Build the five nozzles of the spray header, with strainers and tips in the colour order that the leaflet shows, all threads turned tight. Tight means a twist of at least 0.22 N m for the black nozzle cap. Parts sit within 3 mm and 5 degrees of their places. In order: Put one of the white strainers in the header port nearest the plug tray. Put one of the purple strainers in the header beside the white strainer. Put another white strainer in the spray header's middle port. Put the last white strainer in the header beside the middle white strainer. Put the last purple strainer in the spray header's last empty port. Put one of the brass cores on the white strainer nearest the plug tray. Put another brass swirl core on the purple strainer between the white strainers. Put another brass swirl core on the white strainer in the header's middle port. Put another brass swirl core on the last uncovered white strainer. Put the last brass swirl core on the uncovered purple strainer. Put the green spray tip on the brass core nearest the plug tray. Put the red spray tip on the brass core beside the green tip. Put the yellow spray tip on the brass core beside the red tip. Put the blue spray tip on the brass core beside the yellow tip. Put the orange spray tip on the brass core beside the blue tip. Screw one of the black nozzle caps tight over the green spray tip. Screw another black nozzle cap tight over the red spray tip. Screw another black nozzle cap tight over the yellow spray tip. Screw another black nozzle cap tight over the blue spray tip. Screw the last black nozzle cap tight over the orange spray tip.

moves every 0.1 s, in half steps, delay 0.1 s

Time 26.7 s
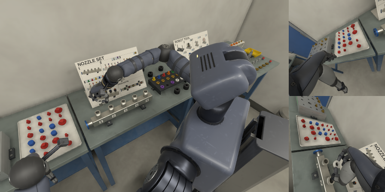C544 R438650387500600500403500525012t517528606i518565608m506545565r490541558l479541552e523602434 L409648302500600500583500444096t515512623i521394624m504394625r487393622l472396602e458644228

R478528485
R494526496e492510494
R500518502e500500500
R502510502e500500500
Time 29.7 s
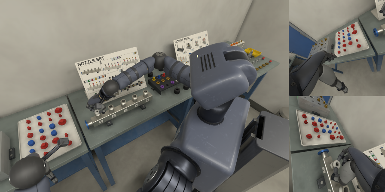C544 R435665385500600500403500526012t518528606i518565607m506545565r490541558l479541552e520610432 L409648302500600500583500444096t515512623i521394624m504394625r487393622l472396602e458644228

Rt500495501i500504500
Rt499494500i499506500m500499502r500500502l500499502
R500496500t499496500m500499505r500498503
R502488500i499503500m500499507r500499506l500498505
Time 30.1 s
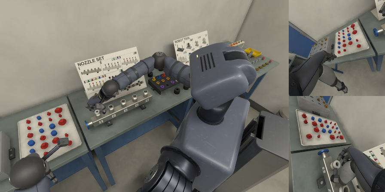C544 R435665385500600500403500526021t517522607i517571607m506544566r490541559l478541553e520610432 L409648302500600500583500444096t515512623i521394624m504394625r487393622l472396602e458644228

R502478500m500500506
R504472502m500500504r500500504l501499504
R516470513m500500503
R537470527r500500502l501500502e535480529
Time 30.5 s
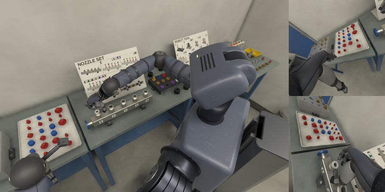C544 R436660385500600500403500526022t517521606i517573607m506544573r490540564l479539558e522608434 L409648302500600500583500444096t515512623i521394624m504394625r487393622l472396602e458644228

R559474544e557478544
R578480558l500500501
R586490563
R586494563
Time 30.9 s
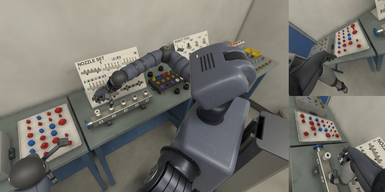C544 R449656396500600500403500526022t517521606i517573607m506544574r490540566l479539559e537605444 L409648302500600500583500444096t515512623i521394624m504394625r487393622l472396602e458644228

R586498561e597500545
R586500561e603498539
R586502561
R586506563
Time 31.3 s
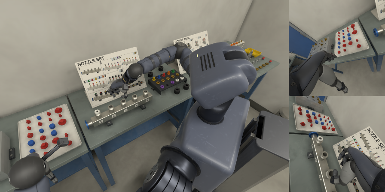C544 R467655409500600500403500526022t517521606i517573607m506544574r490540566l479539559e559606453 L409648302500600500583500444096t515512623i521394624m504394625r487393622l472396602e458644228

R586506563
R586508563
R586510561
R586510561
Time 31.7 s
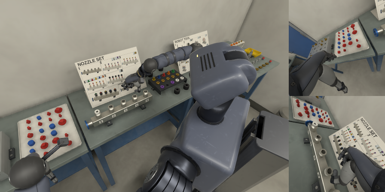C544 R483656421500600500403500526022t517521606i517573607m506544574r490540566l479539559e578608456 L409648302500600500583500444096t515512623i521394624m504394625r487393622l472396602e458644228

R584512561
R584514561
R584518561500498500500
R584520561
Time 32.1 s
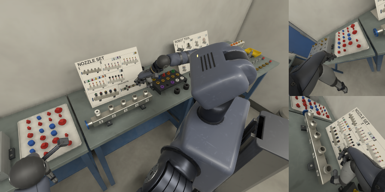C544 R504659436500600500403500526022t517521606i517573607m506544574r490540566l479539559e608613450 L409648302500600500583500444096t515512623i521394624m504394625r487393622l472396602e458644228

R584524561
R584526561
R580534559
R576542556e561510454 Le500500500
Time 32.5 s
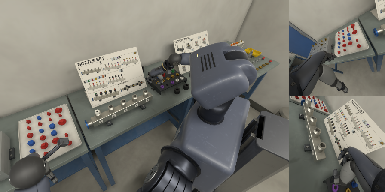C544 R521665449500600500403500525022t517521606i517573607m506544574r490540566l479539559e627614439 L409648302500600500583500444096t515512623i521394624m504394625r487393622l472396602e458644228

R559548542
R537550527
R518546513
R506536504
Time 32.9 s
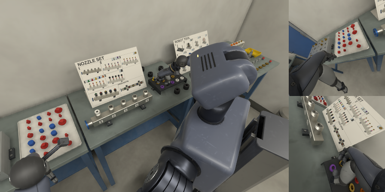C544 R532675457500600500403500525022t517521606i517573607m506544574r490540566l479539559e633615435 L409648302500600500583500444096t515512623i521394624m504394625r487393622l472396602e458644228

R500526500
R500520500
R500514500
R500510500
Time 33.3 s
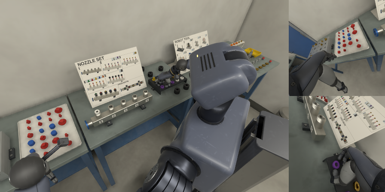C544 R533680457500600500403500525022t517521606i517573607m506544574r490540566l479539559e632615435 L409648302500600500583500444096t515512623i521394624m504394625r487393622l472396602e458644228

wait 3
Ri500500501
hold
hold
Rt500505500i500496501
R500502500500502498500
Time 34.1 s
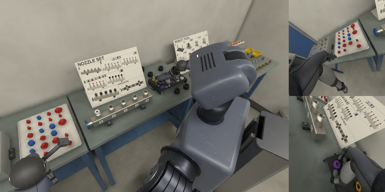C544 R532681457499600500403499525021t517522606i517572607m506544574r490540566l479539559e632615435 L409648302500600500583500444096t515512623i521394624m504394625r487393622l472396602e458644228

Ri501495500
Rt501502500i501495500
Rt501501500i501495500
Rt500502500i500496501
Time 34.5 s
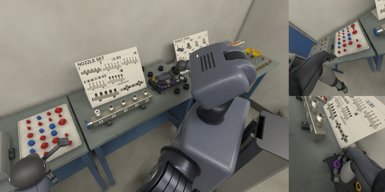C544 R532681457500600500403500526014t517526606i518566607m506544574r490540566l479539559e632615436 L409648302500600500583500444096t515512623i521394624m504394625r487393622l472396602e458644228

Rt500498500i499500500
Rt500501499i500499499m500500499r500500499l500500499
Rt500502499i500498499m500500497r500500497l501500497
Rt500504499i500497499
R500496500m500500497r500500497
R500488500i500496499m500500497r500500497l501500497
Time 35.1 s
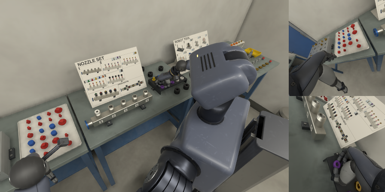C544 R533681457500600500403500526012t517527606i518565607m506544571r490540563l479539557e632615436 L409648302500600500583500444096t515512623i521394624m504394625r487393622l472396602e458644228

R500476500t500503499m500500497
R500468500i501495499m500500497r500500497
R500460498m500500497l500501498
R498452498
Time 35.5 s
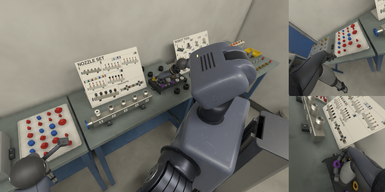C544 R533676457500600500403500526012t517528606i518565608m506544568r490540560l479539554e633614435 L409648302500600500583500444096t515512623i521394624m504394625r487393622l472396602e458644228

R486440488m500500497r500501498
R467432477
R445436460m500501498r500501499l500501499
R428446448
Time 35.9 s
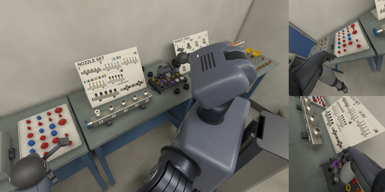C544 R528663454500600500403500526012t517528606i518565608m506544565r490541558l479540553e629614438 L409648302500600500583500444096t515512623i521394624m504394625r487393622l472396602e458644228

R420456441
R418462439r500502499
R416468439
R414474437e399478543
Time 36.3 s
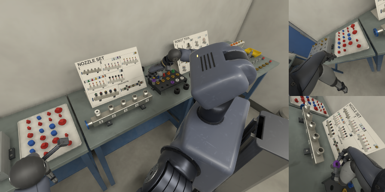C544 R511654441501600500403501526012t517528606i518565608m506545564r490542558l479541552e611612449 L409648302500600500583500444096t515512623i521394624m504394625r487393622l472396602e458644228

R414478435500498502500e391472535
R414480435
R412484435
R412488435
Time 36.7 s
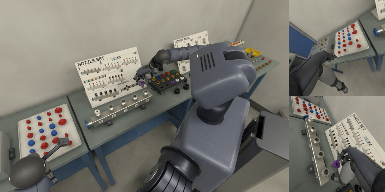C544 R493649427500600500403500525012t517528606i518565608m506545564r490543557l479541552e587607455 L409648302500600500583500444096t515512623i521394624m504394625r487393622l472396602e458644228

R414490435
R414492435e380478490
R414494435e383480482
R414498435e387484474
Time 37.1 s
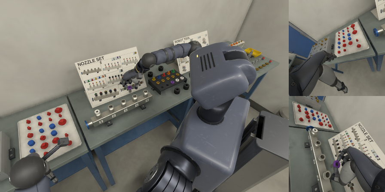C544 R474647413500600500403500525012t517528606i518565608m506545564r490543557l479541552e561603453 L409648302500600500583500444096t515512623i521394624m504394625r487393622l472396602e458644228

R414506435e389492466
R416510437e401494463
R432520450
R453528465
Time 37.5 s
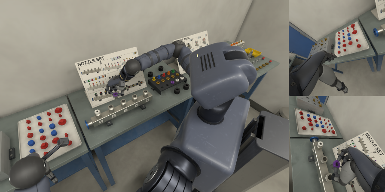C544 R458648401501600500403501525012t517528606i518565608m506545564r490543557l479541552e544601447 L409648302500600500583500444096t515512623i521394624m504394625r487393622l472396602e458644228

R477530483
R496526496
R502518502
R502512500
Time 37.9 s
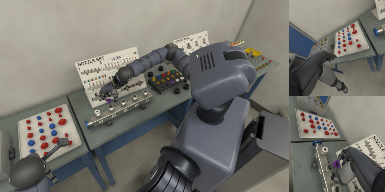C544 R452655396500600500403500525012t517528606i518565608m506545564r490543557l479541552e537605444 L409648302500600500583500444096t515512623i521394624m504394625r487393622l472396602e458644228

hold
hold
hold
hold
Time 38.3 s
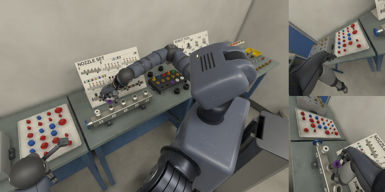C544 R452656396500600500403500525012t517528606i518565608m506545564r490543557l479541552e537605444 L409648302500600500583500444096t515512623i521394624m504394625r487393622l472396602e458644228

hold
R500500500
hold
R500504502
R500508502
R500510502
R500512500
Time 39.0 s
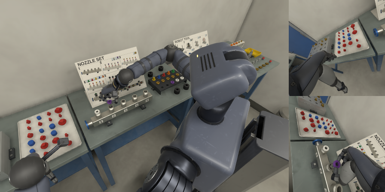C544 R452657396500600500403500525012t517528606i518565608m506545564r490543557l479541552e537606444 L409648302500600500583500444096t515512623i521394624m504394625r487393622l472396602e458644228

R500514500
R502518500
R502522500
R502522500
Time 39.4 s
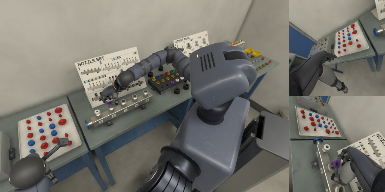C544 R452661396500600500403500525012t517528606i518565608m506545564r490543557l479541552e537608444 L409648302500600500583500444096t515512623i521394624m504394625r487393622l472396602e458644228

R500520500
R500518500
R500512500
R500508500
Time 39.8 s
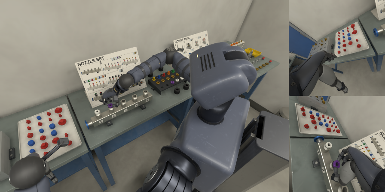C544 R452665396500600500403500525012t517528606i518565608m506545564r490543557l479541552e536610445 L409648302500600500583500444096t515512623i521394624m504394625r487393622l472396602e458644228

hold
hold
hold
Rt500501500i500497499
R502500500500502500500t500501500i500499500
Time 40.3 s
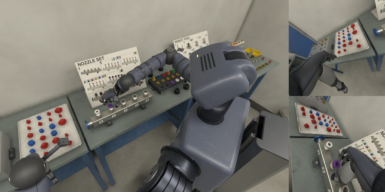C544 R452665396500600500403500525012t517528606i518565608m506545564r490543557l479541552e536610445 L409648302500600500583500444096t515512623i521394624m504394625r487393622l472396602e458644228

Rt500498500i500502500
Rt500497500i500503500
Rt500495501i500504500
Rt499494500i499506500m500499503r500500502l500500502
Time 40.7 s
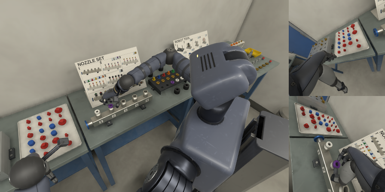C544 R452665396500600500403500526017t517525607i518568608m506545564r490543557l479541552e536610445 L409648302500600500583500444096t515512623i521394624m504394625r487393622l472396602e458644228

R498496500t499496500m500499505r500498504
R500490500t499498499m500500506r500499504l500498505
R500480500m500500506r500498506l500499503
R504472502m500500505l500500503e506476502
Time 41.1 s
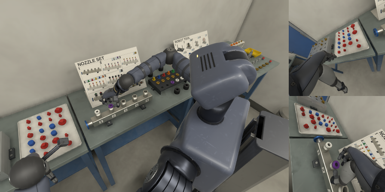C544 R452663396500600500403500526023t516521606i517572608m506544570r490541562l478539556e536610444 L409648302500600500583500444096t515512623i521394624m504394625r487393622l472396602e458644228

R518468513l500500502e518476507
R539468529m500500502r500500502
R563474546
R582482557l501500501
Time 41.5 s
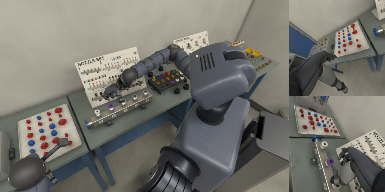C544 R459657402500600500403500526022t516521606i517573608m506544574r490540566l478539558e545606449 L409648301500600500583500444096t515512623i521394624m504394625r487393622l472396602e458644228

R588490563l501500501
R588494563e613498526
R588498563l500500501
R588498563
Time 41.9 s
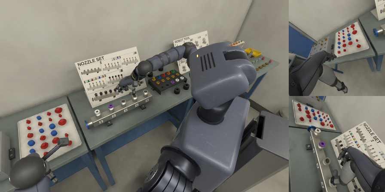C544 R478655416499600500403499526022t516521606i517573608m506544574r490540566l479539559e570606455 L409648302500600500583500444096t515512623i521394624m504394625r487393622l472396602e458644228

R590500563
R590504563
R588506563
R588506563
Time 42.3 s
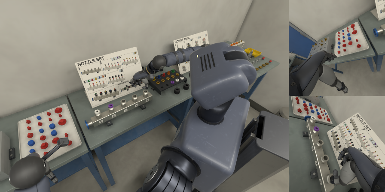C544 R497656429499600500403499526022t516521606i517573608m506544574r490540566l479539560e596610454 L409648302500600500583500444096t515512623i521394624m504394625r487393622l472396602e458644228

R588506563500498498500
R588508563
R588510563
R588512563
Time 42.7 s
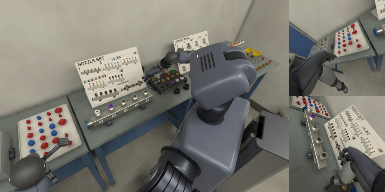C544 R516657443500600500403500525022t516521606i517573608m506544574r490540566l479539560e620613444 L409648302500600500583500444096t515512623i521394624m504394625r487393622l472396602e458644228

R588512563
R588514563e570514444 Le500498500
R588518563e558514446
R586520563e552512448
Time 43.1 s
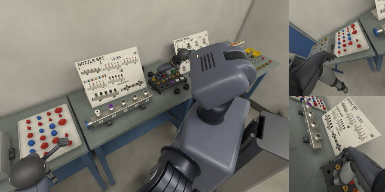C544 R535660457500600500403500525022t516521606i517573608m506544574r490540566l479539560e635616432 L409648302500600500583500444096t515512623i521394624m504394625r487393622l472396602e458644228

R586522563e541510455
R586526561e531512461
R584532559e527510465
R580540557e517508475
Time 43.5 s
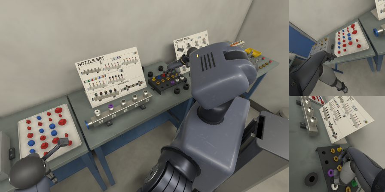C544 R553666470500600500403500525022t516521606i517573608m506544574r490540566l479539560e643618423 L409648302500600500583500444096t515512623i521394624m504394625r487393622l472396602e458644228

R563546546
R541550531
R520546515
R506536504
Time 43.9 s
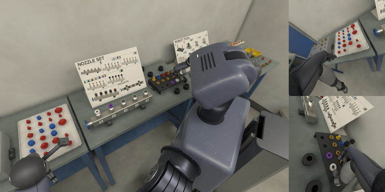C544 R563676477500600500403500525022t516521606i517573608m506544574r490540566l479539560e645619421 L409648302500600500583500444096t515512623i521394624m504394625r487393622l472396602e458644228

R500526500
R500520500
R500514500
R500508498
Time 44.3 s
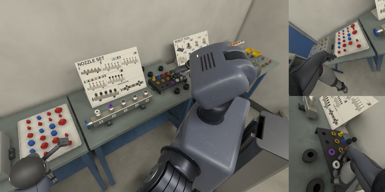C544 R563681477500600500403500525022t516521606i517573608m506544574r490540566l479539560e644619422 L409648302500600500583500444096t515512623i521394624m504394625r487393622l472396602e458644228

R500504498
hold
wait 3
Rt501505500i500496501
R500502500500502500500
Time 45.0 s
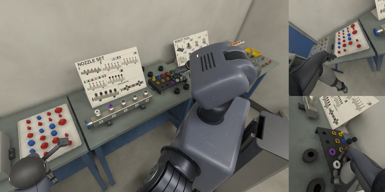C544 R562681477500600500403500525021t516522606i517572607m506544574r490540566l479539560e644619422 L409648302500600500583500444096t515512623i521394624m504394625r487393622l472396602e458644228

Ri501496501
Rt500502500i500495500
Rt500501500i500495500
Rt500502500i500495500
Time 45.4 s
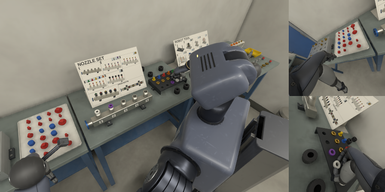C544 R562681477500600500403499526014t517526606i517566607m506544574r490540566l479539560e645619422 L409648302500600500583500444096t515512623i521394624m504394625r487393622l472396602e458644228

Rt500501500i500500501
Rt500500499i500499499r500500499
Rt500502499i500497499m500500497r500500497l500500497
hold
R500496500t500503499i500496499m500500497r500500497l501500497
R500488500t500503499m500500497r500500497l501501498
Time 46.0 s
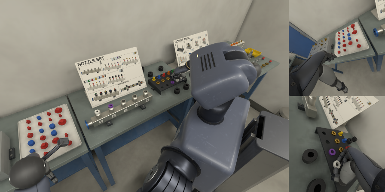C544 R563681477500600500403500526012t517527606i518565607m506544571r491540563l479539557e645619421 L409648302500600500583500444096t515512623i521394624m504394625r487393622l472396602e458644228

R500476500i501495499m500500497l501501498
R500468500m500500497r500500497l500500498
R500460500m500500497r499500497l500500498
R498452498e500506498
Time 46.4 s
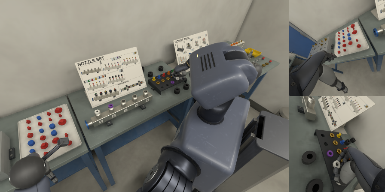C544 R563675477500600500403500526012t517528606i518565608m506544567r490540560l479540554e645618421 L409648302500600500583500444096t515512623i521394624m504394625r487393622l472396602e458644228

R484440489m500500497r499501498l500501498
R463432475
R441438456
R426448444
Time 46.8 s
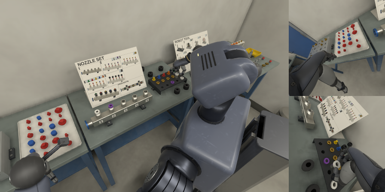C544 R556661472500600501403500526012t517528606i518565608m506544565r490541558l478541552e644618422 L409648302500600500583500444096t515512623i521394624m504394625r487393622l472396602e459644228

R416458439m500501500r500502499e471494537
R414466437e463498543
R412470437
R412474437
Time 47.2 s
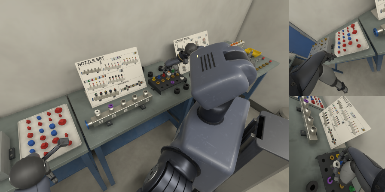C544 R537653459500600501403500526012t517528606i518565608m506545565r490543557l478541552e637616431 L409648302500600500583500444096t515512623i521394624m504394625r487393622l472396602e458644228

R410480435498498500500
R410482433
R410484433
R410486433
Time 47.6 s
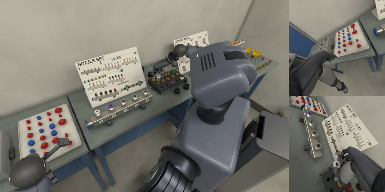C544 R518650444500600500403500525012t517528606i518565608m506545565r490543557l478541552e621613443 L409648302500600500583500444096t515512623i521394624m504394625r487393622l472396602e458644228

R410488433
R410490435
R410492435e381476536
R410494433
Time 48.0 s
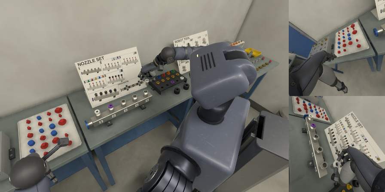C544 R499648430500600500403501525012t517528606i518565608m506545565r490543557l478541552e598609453 L409648302500600500583500444096t515512623i521394624m504394625r487393622l472396602e458644228

R410496433
R410500433
R410506435
R414512437e382488488
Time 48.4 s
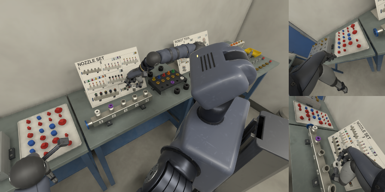C544 R480648416500600500403501525012t517528606i518565608m506545565r490543557l478541552e571606455 L409648302500600500583500444096t515512623i521394624m504394625r487393622l472396602e458644228

R430520448
R451526464
R475528481
R494526494
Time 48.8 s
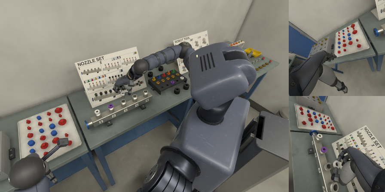C544 R469653407500600500403501525012t517528606i518565608m506545565r490543557l478541552e556606452 L409648302500600500583500444096t515512623i521394624m504394625r487393622l472396602e458644228

R502520502
R502512502
R500506500
hold
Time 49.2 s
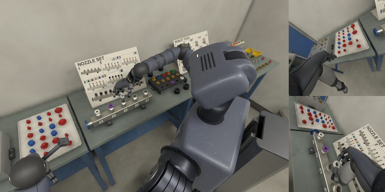C544 R469656407500600500403500525012t517528606i518565608m506545565r490543557l478541552e556608453 L409648302500600500583500444096t515512623i521394624m504394625r487393622l472396602e458644228

hold
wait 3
R500502500
R500506502
R500512502
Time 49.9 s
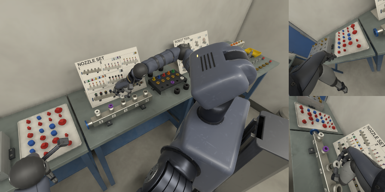C544 R469656407500600500403500525012t517528606i518565608m506545565r490543557l478541552e556608453 L409648302500600500583500444096t515512623i521394624m504394625r487393622l472396602e458644228

R500512502
R500514500
R500518498
R502522498
